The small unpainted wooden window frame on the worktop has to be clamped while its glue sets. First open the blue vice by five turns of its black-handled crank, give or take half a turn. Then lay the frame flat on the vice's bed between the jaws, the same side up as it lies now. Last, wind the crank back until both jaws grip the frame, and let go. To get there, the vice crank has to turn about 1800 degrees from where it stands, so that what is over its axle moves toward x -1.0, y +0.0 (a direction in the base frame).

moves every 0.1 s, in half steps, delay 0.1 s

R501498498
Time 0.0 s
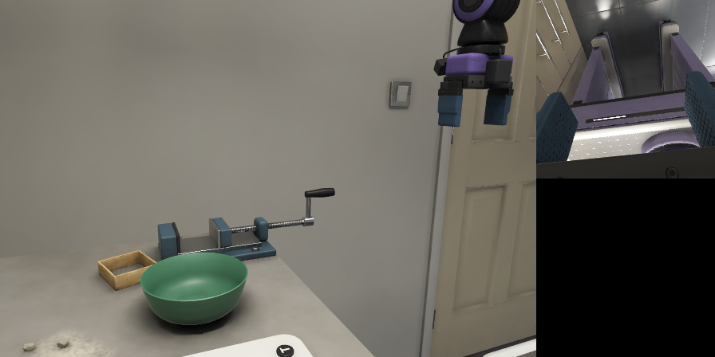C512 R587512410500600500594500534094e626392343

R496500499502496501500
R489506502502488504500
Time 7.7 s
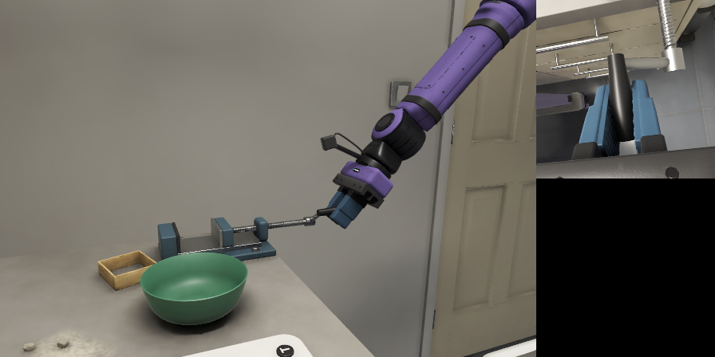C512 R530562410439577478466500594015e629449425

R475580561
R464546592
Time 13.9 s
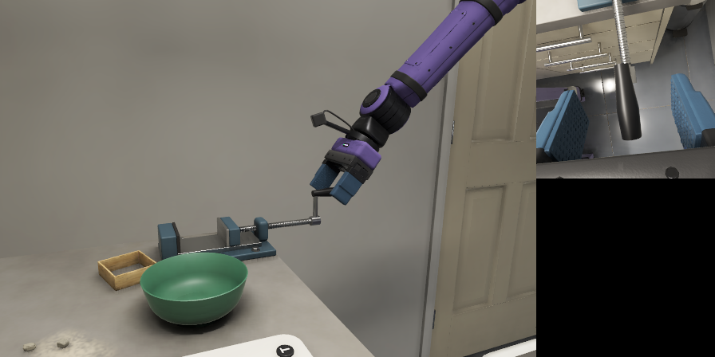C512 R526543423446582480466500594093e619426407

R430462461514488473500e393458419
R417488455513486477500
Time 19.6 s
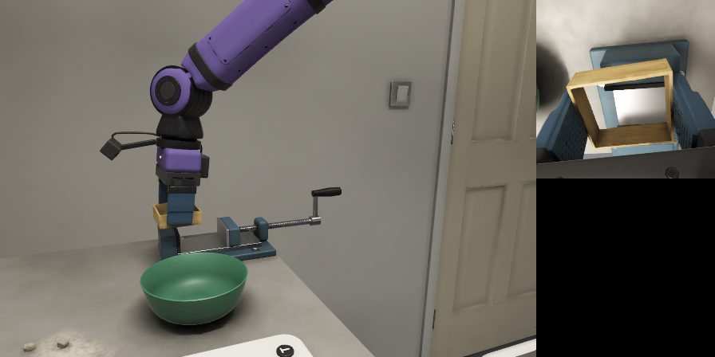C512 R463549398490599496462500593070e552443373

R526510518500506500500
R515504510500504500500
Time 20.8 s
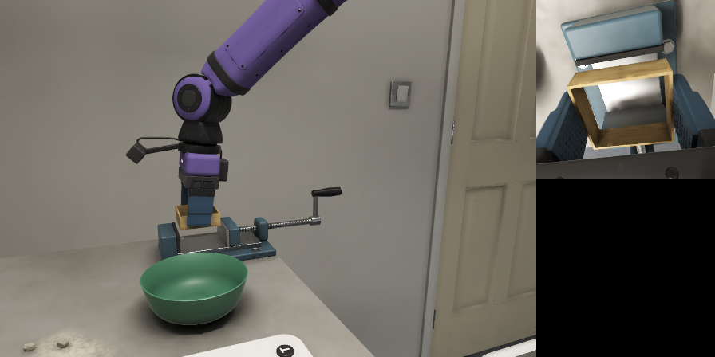C512 R467551402490599496467500594070e553442374

hold
R506506502
R508514503
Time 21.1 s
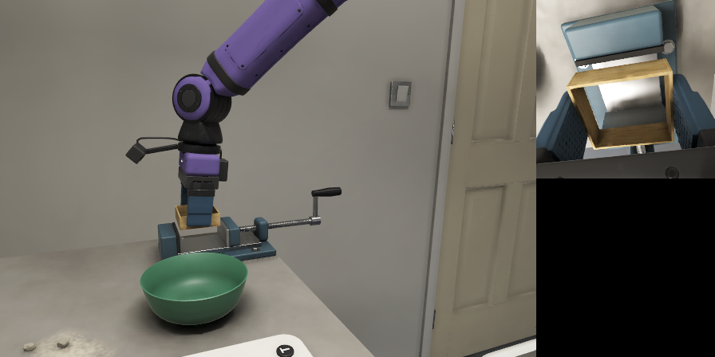C512 R468551402490599496466500594070e553442374

R506528502
R503536499
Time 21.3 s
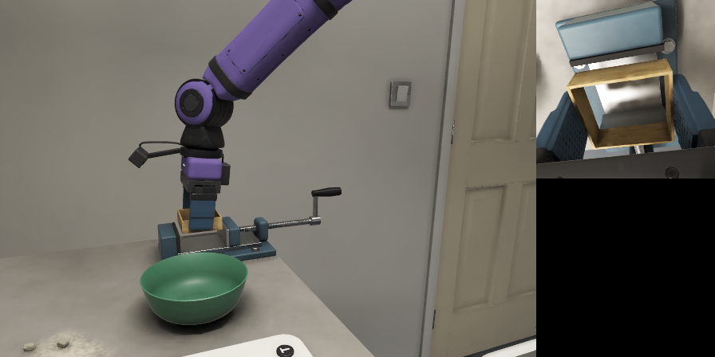C512 R468554402491599496466500594070e552444375

R501534498
R501524498
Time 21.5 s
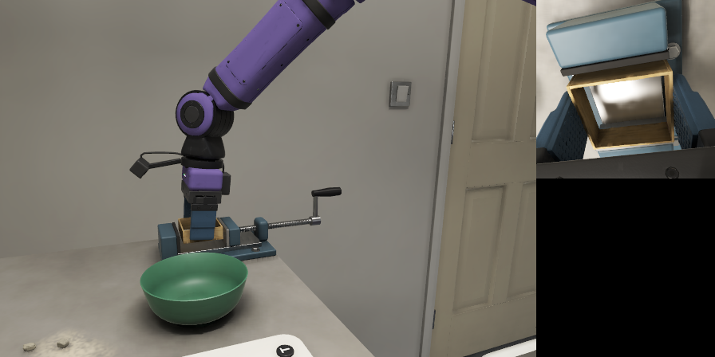C512 R468558402491599496467500594070e551446376

R502516497
R501506498
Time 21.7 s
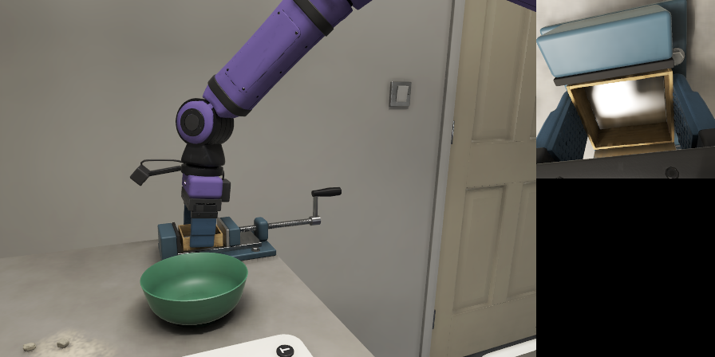C512 R468561402491599496467500594070e550447376

R501502498
hold
hold
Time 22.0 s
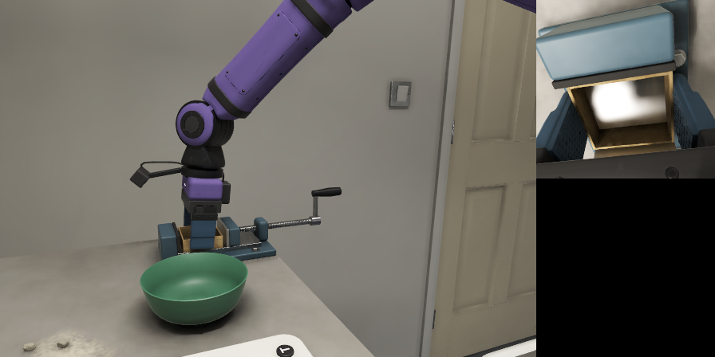C512 R468561402491599496467500594070e550447376

R503500499502500501512
R503496499
R503482499
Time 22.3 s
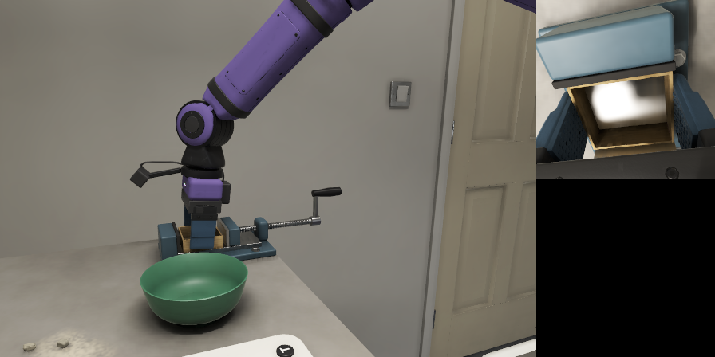C512 R468561402490599497467500594079e550447376

R503460499
R509436501499498502500
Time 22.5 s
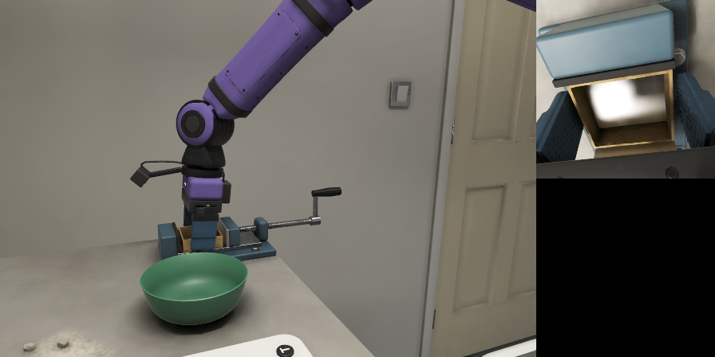C512 R468558402490599497467500594082e552445375

R523424506498498503500
R547434516497500508500
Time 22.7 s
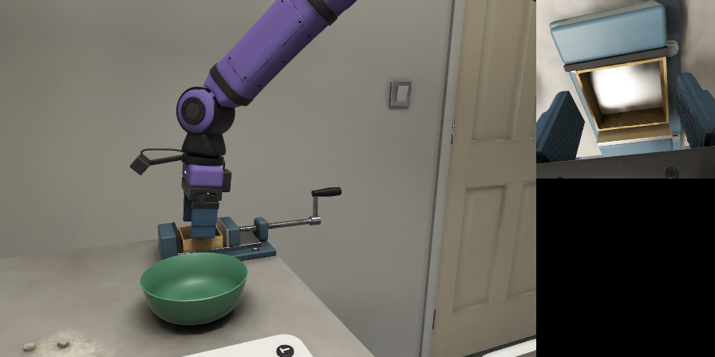C512 R469551403489599496466500594082e556440375

R570456526495502511500
R585472532494500513500
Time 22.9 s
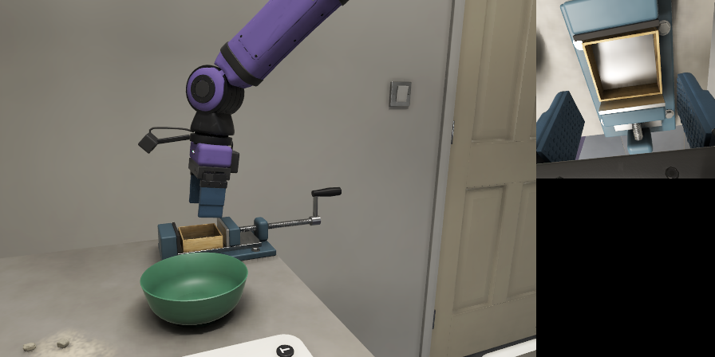C512 R475545405486599495466500594082e563433378

R589480532494500515500
R591486531494500515500
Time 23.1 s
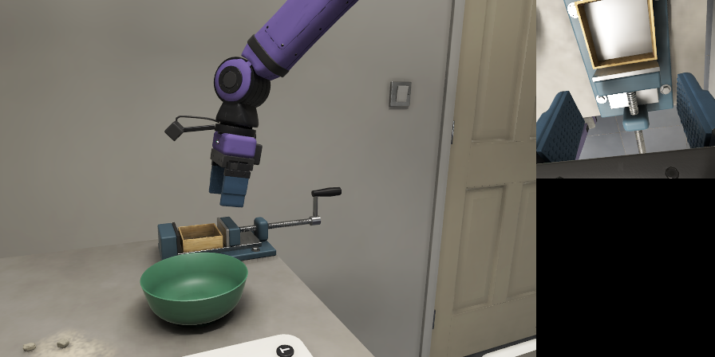C512 R485543408481598493466500594082e572428382

R591486534494500515500
R588486531494500515500
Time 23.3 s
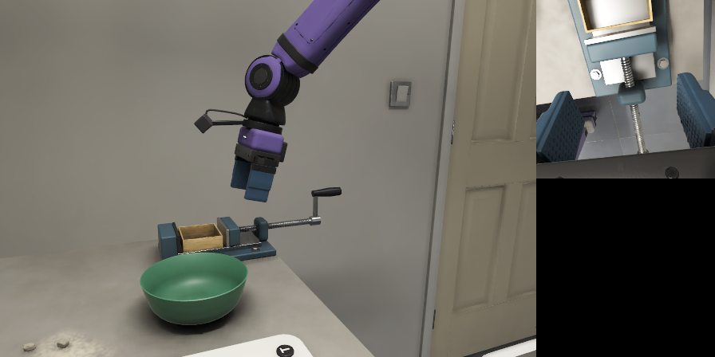C512 R495542411475596491466500594082e582424386

R588488531493500514500
R588496531493500517500
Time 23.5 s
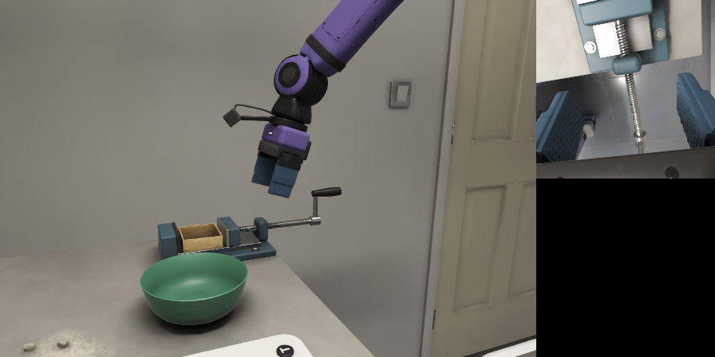C512 R504540415469595490466499594082e592422391

R585504532491500520500e600502559
R574516527490500525500e601520572
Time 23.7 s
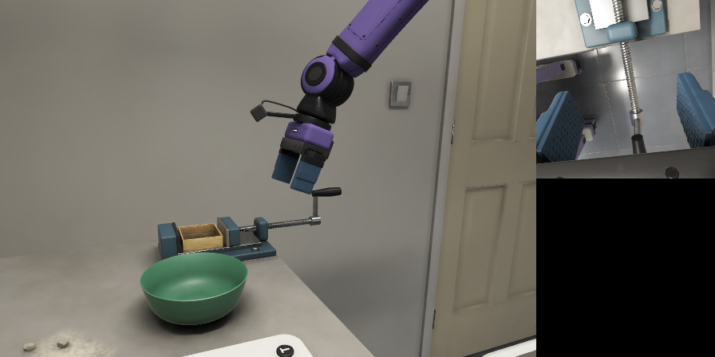C512 R514540418463592487466500594082e603422396

R560528522488500528500e607544588
R545530516489500526500
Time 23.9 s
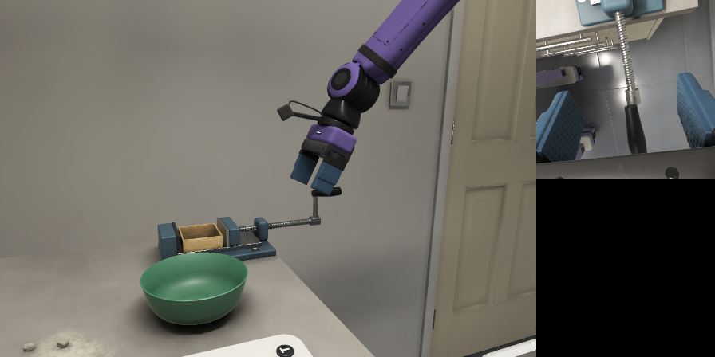C512 R521543420454587484466500594082e614426405

R533528513491500523500
R518522505492500519500
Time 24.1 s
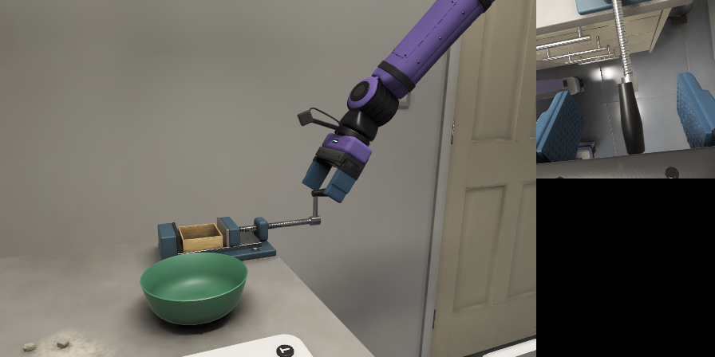C512 R526546422446582481466500594082e624432413

R513514502494500513500
R509508501
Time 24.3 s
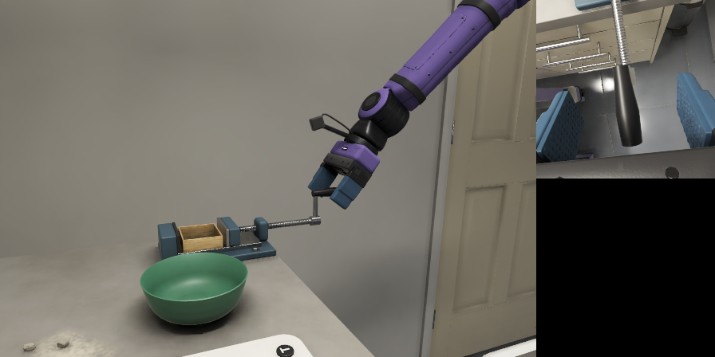C512 R527549423441578479466500594082e630437418

R503502499501500503500
R499498497
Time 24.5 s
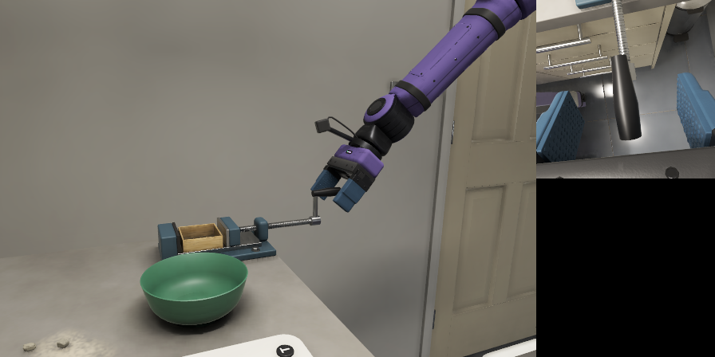C512 R528550423440577478466500594082e631439419

hold
R499498497
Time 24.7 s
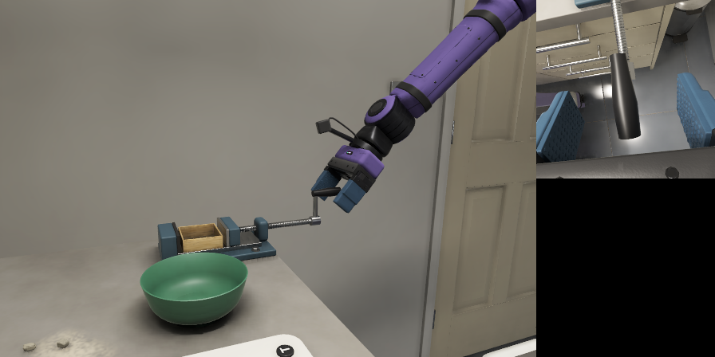C512 R528549423439577479466500594082e631439419

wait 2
R498498499
hold
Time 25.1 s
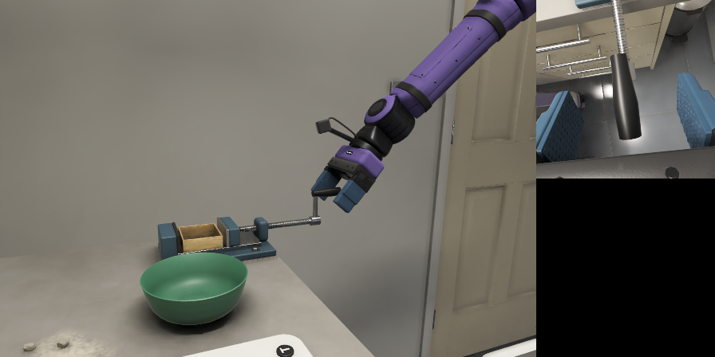C512 R528550423439577479466500594082e631439419

hold
hold
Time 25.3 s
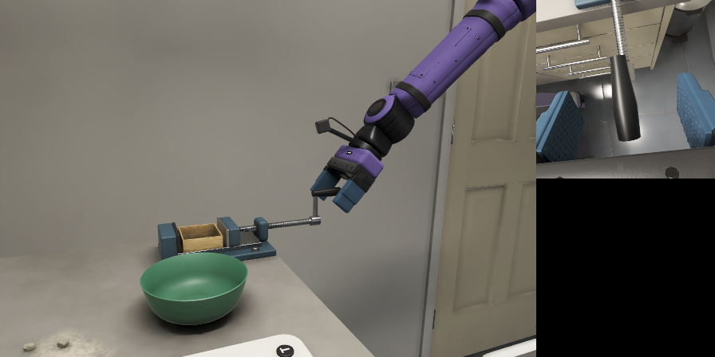C512 R528550423439577479466500594082e631439419

R501498498500500500460
R501498498500500500460
R499498497500500500460
